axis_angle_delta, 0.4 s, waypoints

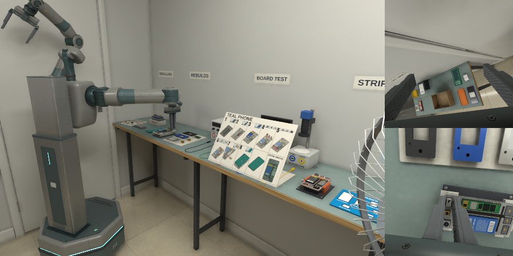R 494 -519 877, 0 0 -100, -89 45 0, 14. L -22 335 1539, -19 64 -75, 64 -49 -59, 128. Base. Camera -1104 -1291 1345, 90 34 -26, 36 -93 0

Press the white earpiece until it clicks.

right position: 0.0 0.1 0.0; gripper: 0.0
left position: 0.0 0.0 0.0
base: 0.0 0.0 0.0
